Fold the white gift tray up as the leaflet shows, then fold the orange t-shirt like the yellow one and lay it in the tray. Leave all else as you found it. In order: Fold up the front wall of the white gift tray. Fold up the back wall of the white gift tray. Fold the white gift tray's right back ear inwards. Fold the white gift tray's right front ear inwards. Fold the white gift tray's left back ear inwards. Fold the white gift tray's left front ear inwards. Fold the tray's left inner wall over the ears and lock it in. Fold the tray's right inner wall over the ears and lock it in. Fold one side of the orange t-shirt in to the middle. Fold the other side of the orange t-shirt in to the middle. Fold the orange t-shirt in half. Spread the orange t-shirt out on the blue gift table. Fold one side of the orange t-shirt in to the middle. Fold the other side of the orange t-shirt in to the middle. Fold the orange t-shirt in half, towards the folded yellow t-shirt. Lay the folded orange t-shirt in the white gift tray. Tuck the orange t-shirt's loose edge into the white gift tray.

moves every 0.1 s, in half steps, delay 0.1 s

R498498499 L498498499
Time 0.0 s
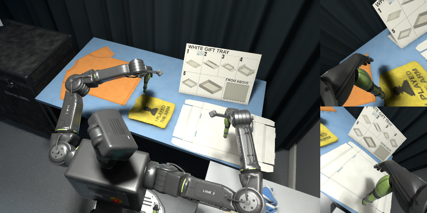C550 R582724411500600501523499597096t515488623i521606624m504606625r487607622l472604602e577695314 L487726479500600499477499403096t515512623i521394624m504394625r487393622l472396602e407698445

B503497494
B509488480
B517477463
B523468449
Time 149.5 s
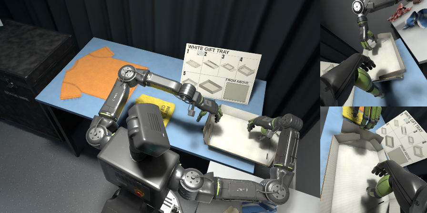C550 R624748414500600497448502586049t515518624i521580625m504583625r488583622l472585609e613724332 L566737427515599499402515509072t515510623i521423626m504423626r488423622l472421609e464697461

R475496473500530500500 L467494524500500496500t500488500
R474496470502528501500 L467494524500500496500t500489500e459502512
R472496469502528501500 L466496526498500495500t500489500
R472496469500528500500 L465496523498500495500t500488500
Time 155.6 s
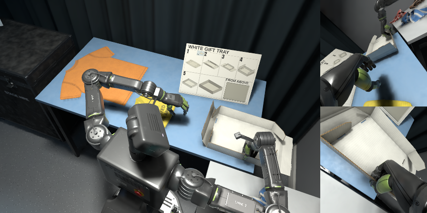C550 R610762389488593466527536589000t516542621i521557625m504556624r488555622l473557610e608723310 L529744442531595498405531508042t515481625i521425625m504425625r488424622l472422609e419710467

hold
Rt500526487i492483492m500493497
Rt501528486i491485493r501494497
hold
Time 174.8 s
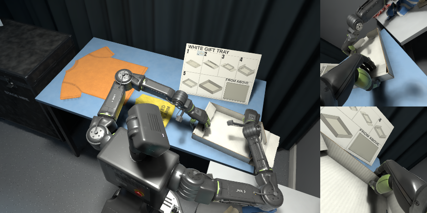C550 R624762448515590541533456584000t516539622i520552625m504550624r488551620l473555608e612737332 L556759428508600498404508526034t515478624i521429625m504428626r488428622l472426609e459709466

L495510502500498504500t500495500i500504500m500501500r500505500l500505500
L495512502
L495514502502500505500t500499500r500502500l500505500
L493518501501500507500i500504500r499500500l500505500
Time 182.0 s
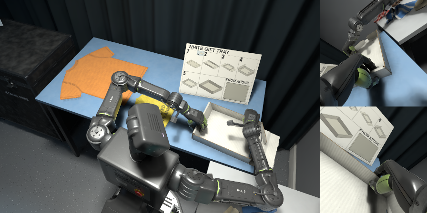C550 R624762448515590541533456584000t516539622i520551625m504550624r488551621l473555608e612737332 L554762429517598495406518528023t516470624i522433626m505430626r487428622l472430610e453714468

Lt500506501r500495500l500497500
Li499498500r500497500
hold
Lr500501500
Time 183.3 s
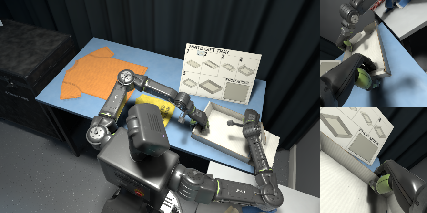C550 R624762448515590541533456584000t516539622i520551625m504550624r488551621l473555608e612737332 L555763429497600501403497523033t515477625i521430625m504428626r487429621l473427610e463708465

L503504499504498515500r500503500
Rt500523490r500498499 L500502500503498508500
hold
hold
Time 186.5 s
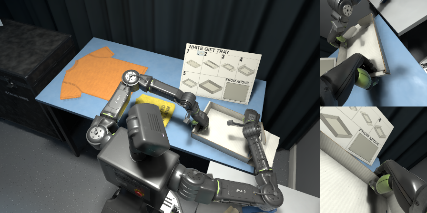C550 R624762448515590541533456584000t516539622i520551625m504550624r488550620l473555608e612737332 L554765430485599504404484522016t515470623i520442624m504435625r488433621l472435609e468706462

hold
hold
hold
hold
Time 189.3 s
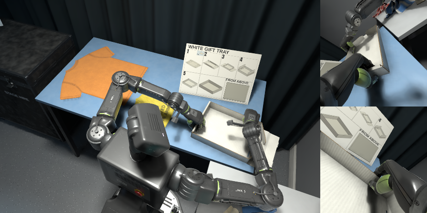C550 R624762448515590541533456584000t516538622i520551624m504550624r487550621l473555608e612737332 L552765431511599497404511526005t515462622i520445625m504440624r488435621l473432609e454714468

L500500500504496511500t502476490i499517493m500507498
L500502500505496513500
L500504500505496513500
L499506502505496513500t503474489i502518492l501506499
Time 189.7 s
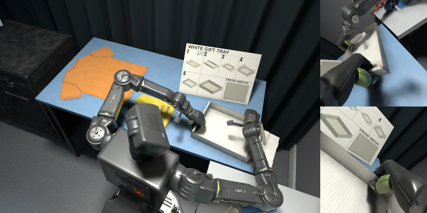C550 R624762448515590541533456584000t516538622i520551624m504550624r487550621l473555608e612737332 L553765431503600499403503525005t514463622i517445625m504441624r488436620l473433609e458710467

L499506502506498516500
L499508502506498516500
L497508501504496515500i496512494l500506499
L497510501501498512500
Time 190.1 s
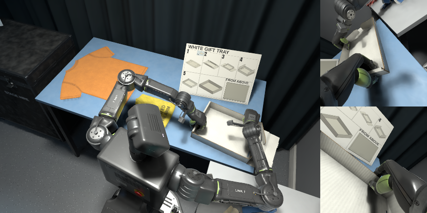C550 R624762448515590541533456584000t516538622i520551624m504550624r487550621l473555608e612737332 L553765431493600502403492524004t514464623i525448624m504441624r488437620l473435609e463708464

L496510503501498507500
hold
Lt505473488i498513494l501506499
hold
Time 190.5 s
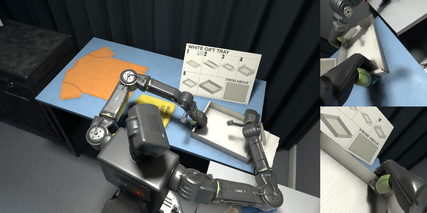C550 R624762448515590541533456584000t516538622i519551624m504550624r487550621l473555608e612737332 L553765431488599504404487524005t514464623i523447624m504441624r488437620l473436609e465707463

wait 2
Rt500512495i499487494m500497498
Rt501500500i500499500m500499500r500499500
Rt500498500i501502500m500502500r500502500l500502500
Rt500496500i502504500m500504500r500504500l500505500
Rt499489501i501516501m500513501r500515501l499512501
Rt499480501i500523500m500517500r500519501l499516501
Rt499487502i500517500l499513501
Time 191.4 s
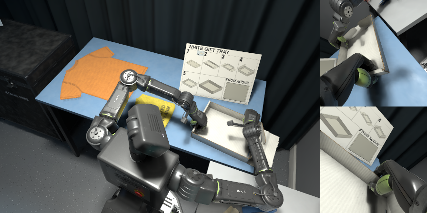C550 R624762448516590542533455583009t516533622i521558625m504556625r487555621l473560609e612737332 L553765431488599504404487524005t514464623i523447624m504442624r488438620l473437609e465707463

Rt500494501i500506499m500511500r500510500l500509500 Lt505472488i497514493m501505498l502505499
Rr500506500
Ri500499500
hold
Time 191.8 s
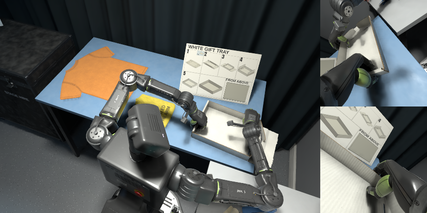C550 R624762448516589542533455583038t515520624i521574625m504572625r487572622l472575609e612737332 L553765431487599504404487524005t513464623i520447624m504442624r488438620l473438609e465707463

hold
R497492501
R498484499497500501500 Lt507473488i500516493
R499470497494500504500
R497456496491500505500
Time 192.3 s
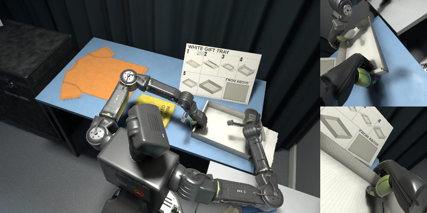C550 R624761448515590541533456584038t515520624i521573625m504573625r487574622l472575609e612736332 L553765431487599503404487524005t513464623i520447624m504442624r488438620l473438609e465707463

R496452498488500503500
R496458500487498505500
R489464504487494505500
R480470506485486504500
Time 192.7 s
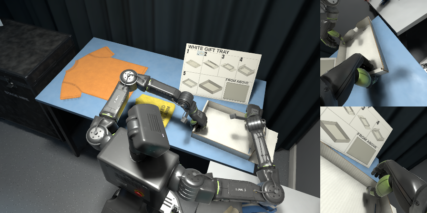C550 R624752447512593534534464587038t515520624i521573625m504573625r487574622l472575609e613733336 L553765431487599503404487524005t513464623i519447624m504442624r488439620l473438609e465707463

R471474511485478504500 Lt508472488r499501500l501504499
R463476513486474502500
R456480515486468502500
R451484515488466503500
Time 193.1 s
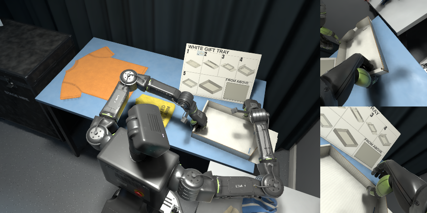C550 R618746449505597524521475595038t515520624i521573625m504573625r487574622l472575609e613731343 L553765431487599503404487524005t513464623i519447624m504442624r487439620l473439609e465707463

R449486514488466501500
R452490513488468501500
R452496513488470501500
R451498510491470500500e495490535
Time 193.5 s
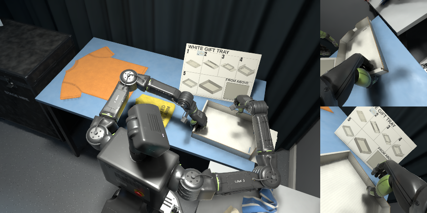C550 R607744452498599515496485599038t515520624i521573625m504573625r487574622l472575609e612729351 L553765431487599503404487524005t513464623i519447624m504442624r487439620l472439608e465707463

R451498510491472500500
R449498509492472498500
R446502506492472498500 Lt509472487i500516492m500503499l500504499
R445502505492472498500
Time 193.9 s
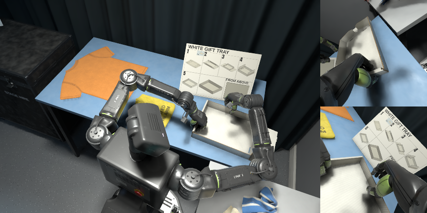C550 R596744454496600508474492596038t515520624i521573625m504573625r487574622l472575609e611728359 L553765431487599503404487524005t513464623i519447624m504442624r487439620l473439608e465706463

R444502507493472497500
R439504507493470497500 Li503518492r501501501
R440508505493470497500
R441510503493472497500
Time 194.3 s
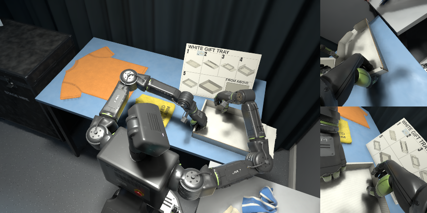C550 R584745455497600501454498589038t515520624i521573625m504573625r487574622l472575609e609728367 L553765431487599503404487523005t514464623i518446624m504442624r487439620l472440608e465706463

R451508501495476496500 Lt507473488i499517492r500503499l500504499
R464506501499484497500
R478502501500492500500
R491500500500496500500 Li502518492
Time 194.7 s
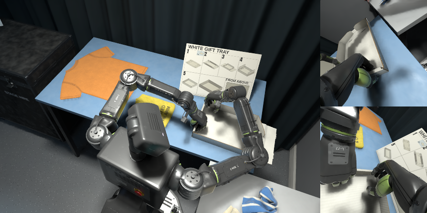C550 R574748455500600498439502579038t515520624i521573625m504573625r487574622l472575609e606729373 L553765431487599503404487523005t514464623i517446624m504442624r488440620l472441608e465706463

hold
hold
Li497514493
hold
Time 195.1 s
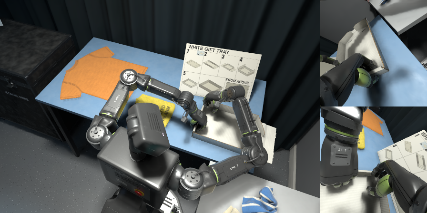C550 R573748455500600497437502578038t515520624i521573625m504573625r487574622l472575609e606729373 L553765432487599503404487523005t516464623i525447624m504443624r488441620l473441608e465706463

R495498502
R493500506
R493502510
R493504510
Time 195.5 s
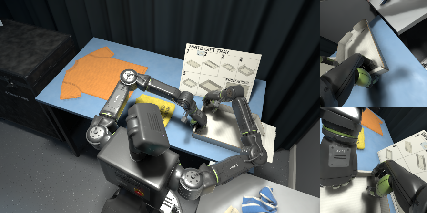C550 R572748456500600498437502578038t515520624i521573625m504573625r487574622l472575609e605729374 L553765432487599504404487523005t516464623i524446624m504443624r488441620l473441608e465706463

R491506509
R493508506e499500502 Lt505473488i496515493r500503499l500503500
R496510503e501500498
R497510501
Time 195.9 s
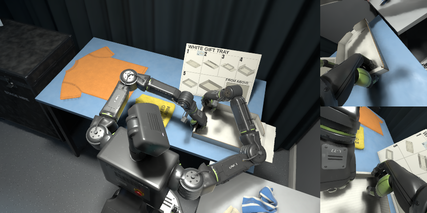C550 R571750458500600497437502578038t515520624i521573625m504573625r487574622l472575609e605729375 L553765431487599504404487523005t516464623i523446624m504443624r487441620l473441608e465706463

R497506501 Lt505473488i497516492r501503499l500504499
R497504501
hold
hold
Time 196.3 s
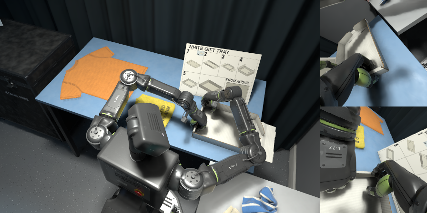C550 R571752459500600498437502578038t515520624i521573625m504573625r487574622l472575609e605730375 L553765431487599504404487523005t516464623i523446624m504443624r488441620l473442608e465706463

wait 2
Ri501501500
Ri501501501
R496498498
hold
Lm500502500r500504498l501504499
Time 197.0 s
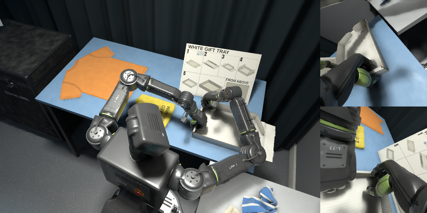C550 R571752458500600498437502578038t515520624i521573626m504573625r487574622l472575609e605730375 L553765431487599504404487523005t516464623i523446624m504443624r488441620l473442608e465706463

hold
R498500499
R498506499
R498510499i500501500
R498512499
R498514499i500502500
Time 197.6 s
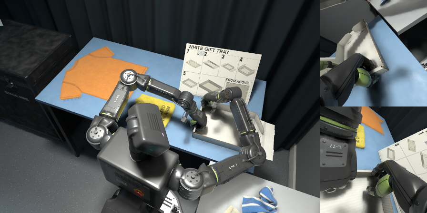C550 R571753458500600498437502578038t515520624i521572626m504573625r487574622l472575609e605730375 L553765431487599504404487523005t516464623i523446624m504443624r488442619l474443608e465706463

R496516498i500503500
R496514500i500503500
R497512501 Lt503473488i497518492
R498516499
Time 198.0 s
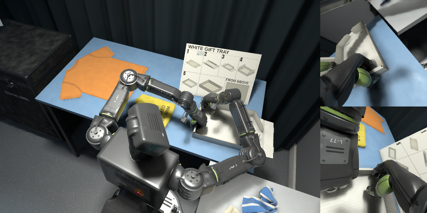C550 R571756458500600498437502578037t515520624i521572625m504573625r487574622l472575609e605732374 L553765431487599503404487523005t517464623i523446624m504443624r488443619l474444608e465706463

R498520499i500504500
R498522499 Lm500505496
R497510501
R498510499 Li503519491m500504497l499500500
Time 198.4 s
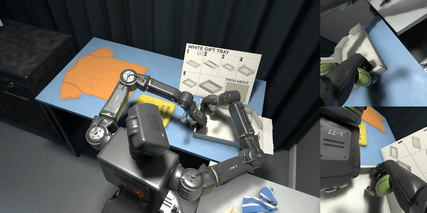C550 R571759458500600498437502578038t515520624i521574625m504573625r487574622l472575609e605734373 L553765431487599503404487523004t514464623i516445624m504444624r488444619l474446608e465707463

R496512498 Ll499498501
R496512498i501501501
R496512498
R496512498
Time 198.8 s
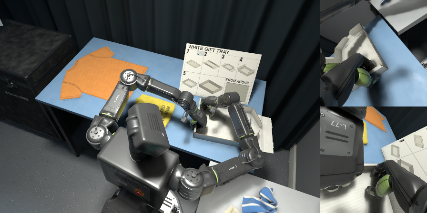C550 R571762458500600498438502578039t515520624i521574625m504573625r487574622l472575609e605735373 L553765432487599503403487523004t517464623i523446625m504444622r488444618l473444608e465706463

R496512498
R497512501 Lt501473488m500502499
R497506501i500500499
hold
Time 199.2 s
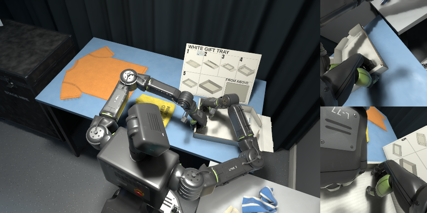C550 R571765458500600498437502578039t515520624i521575626m504573625r487574622l472575609e605736372 L553765432487599504403487522004t517464623i523446625m504445622r488445618l473444609e465706463

Ri500500499
Ri500501500
Lt500473488m501503499r500499501
R500490500500498500500i500501501
R501480498500494500500i500501501
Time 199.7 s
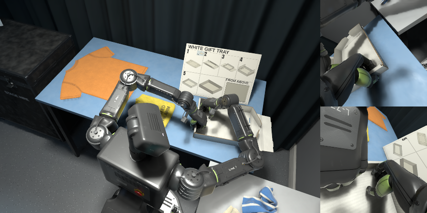C550 R571765458500600498437502578038t515520624i521573625m504573625r487574622l472575609e605736372 L553765432487599504403487522004t517464623i523446625m504445622r488444619l473444609e465706463

R503468499501488498500
R504460497501484498500
R503458499501482498500i500499499
R498462499501480498500
